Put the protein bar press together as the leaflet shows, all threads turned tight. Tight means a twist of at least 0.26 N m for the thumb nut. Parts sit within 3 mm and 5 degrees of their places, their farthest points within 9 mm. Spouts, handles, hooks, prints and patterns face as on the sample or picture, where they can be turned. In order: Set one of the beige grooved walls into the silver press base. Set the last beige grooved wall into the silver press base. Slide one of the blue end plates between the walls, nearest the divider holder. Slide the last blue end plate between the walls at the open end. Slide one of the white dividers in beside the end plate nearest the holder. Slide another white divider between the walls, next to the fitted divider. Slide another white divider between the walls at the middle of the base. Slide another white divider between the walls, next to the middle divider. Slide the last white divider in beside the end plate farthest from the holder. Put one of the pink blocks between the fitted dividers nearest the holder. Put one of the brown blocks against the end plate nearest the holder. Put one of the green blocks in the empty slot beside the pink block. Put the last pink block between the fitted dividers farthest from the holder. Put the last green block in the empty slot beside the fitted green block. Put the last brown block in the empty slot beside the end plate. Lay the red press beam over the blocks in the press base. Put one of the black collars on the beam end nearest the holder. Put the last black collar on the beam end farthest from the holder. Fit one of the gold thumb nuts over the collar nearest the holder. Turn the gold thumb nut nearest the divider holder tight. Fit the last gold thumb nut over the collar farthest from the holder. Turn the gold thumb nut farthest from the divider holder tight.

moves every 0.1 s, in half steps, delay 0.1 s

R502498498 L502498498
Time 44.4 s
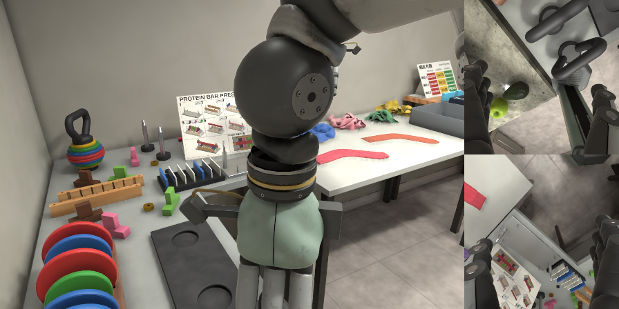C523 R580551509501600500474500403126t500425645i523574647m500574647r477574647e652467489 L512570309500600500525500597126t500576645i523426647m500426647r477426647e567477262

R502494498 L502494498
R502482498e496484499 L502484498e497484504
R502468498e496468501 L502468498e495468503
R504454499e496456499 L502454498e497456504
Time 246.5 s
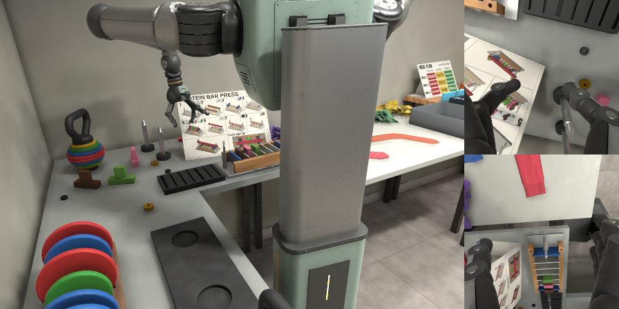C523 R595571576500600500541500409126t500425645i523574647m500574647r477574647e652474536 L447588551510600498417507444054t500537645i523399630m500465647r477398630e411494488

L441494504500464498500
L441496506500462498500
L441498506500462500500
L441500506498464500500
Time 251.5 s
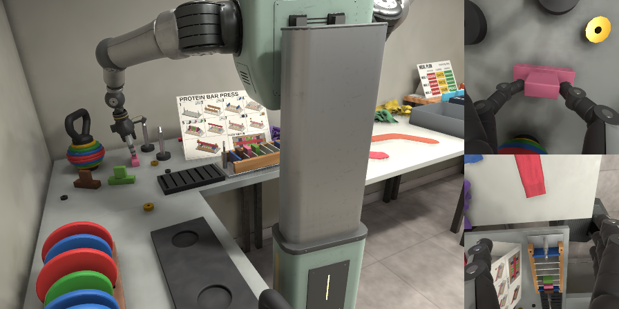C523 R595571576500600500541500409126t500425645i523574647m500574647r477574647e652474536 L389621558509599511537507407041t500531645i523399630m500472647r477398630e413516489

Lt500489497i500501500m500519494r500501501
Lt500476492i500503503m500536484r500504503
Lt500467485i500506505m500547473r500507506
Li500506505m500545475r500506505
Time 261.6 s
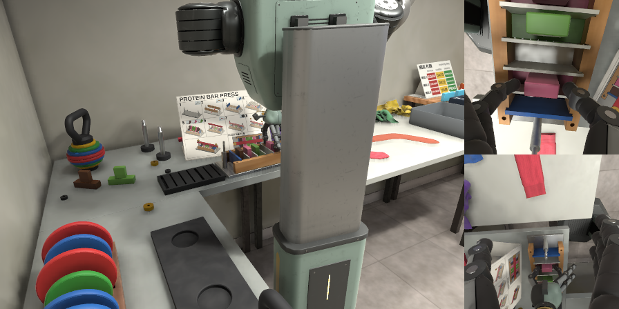C523 R595571576500600500541500409126t500425645i523574647m500574647r477574647e652474536 L538616551490599490458504591054t500537645i523398630m500465647r477398629e489504528

L471466490500494498500
L444462484500486498500
L421462476500482498500
L407460474500478498500e399470487
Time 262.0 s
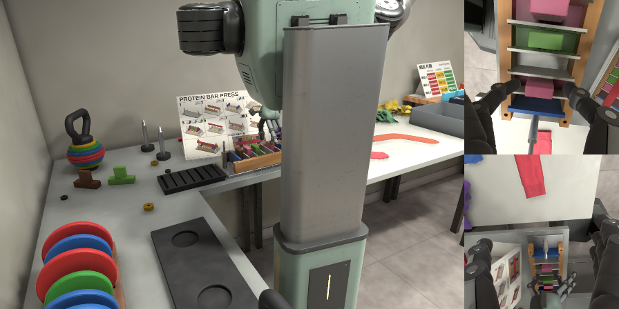C523 R595571576500600500541500409126t500425645i523574647m500574647r477574647e652474536 L532610549491599490453505588055t500537645i523398630m500465647r477398629e480500528

L403462472500478498500e394468481
L403462472500478498500e395468471
Re496498501 L403464472500476498500
L401466472500476498500
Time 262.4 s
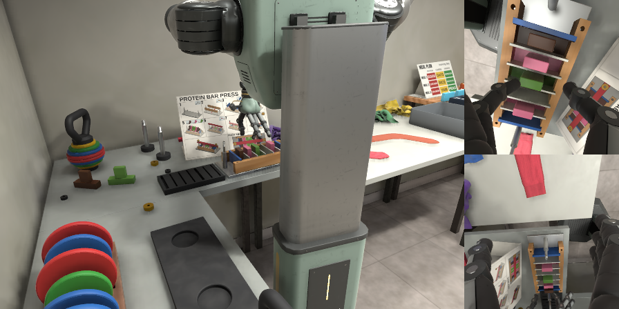C523 R595571576500600500542500409126t500425645i523574647m500574647r477574647e652474536 L512602543495599490440505580055t500537645i523398630m500465647r477397629e457493523

L401466474502476498500
L399476469500476498500
L399484471500476498500
L395494471500474498500
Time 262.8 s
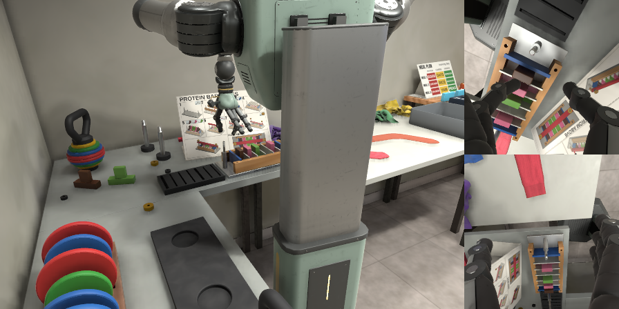C523 R595571576500600500542500409126t500425645i523574647m500574647r477574647e652473535 L490595538498600491426505567055t500537645i523398630m500465647r477397629e435489512

L397504471502474498500
L397508471502476498500e432504426
L397510471502476498500e440504425
L397510471502476498500e445508421
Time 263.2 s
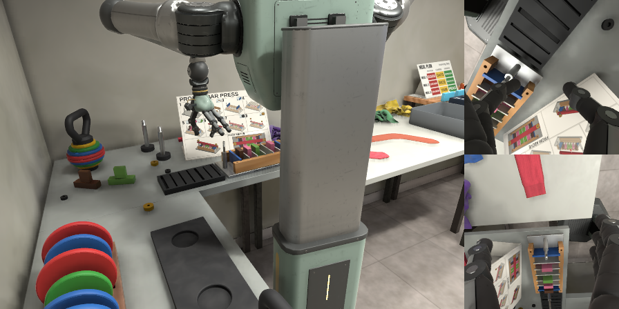C523 R595571576500600500541500409126t500425645i523574647m500574647r477574647e652474535 L468595531502600492415506552055t500537645i523398630m500465647r477397629e417489495

L395512471502476498500
L395512473502476500500
L397510473502476500500
L399510473502478500500
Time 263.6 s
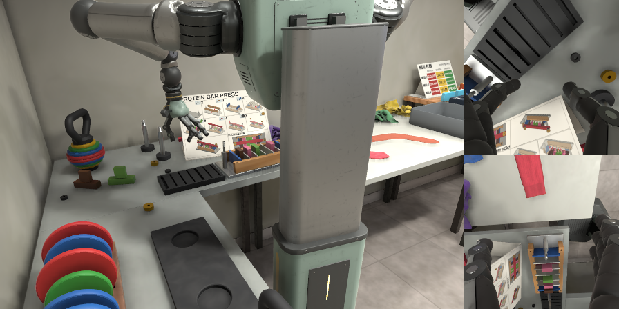C523 R595571576500600500541500409126t500425645i523574647m500574647r477574647e652474535 L446598525504600494407506536055t500537645i523398630m500465647r477397629e405492476

L397510471502478498500
L399510471502478498500
L399512471502476500500
L399512471502476500500
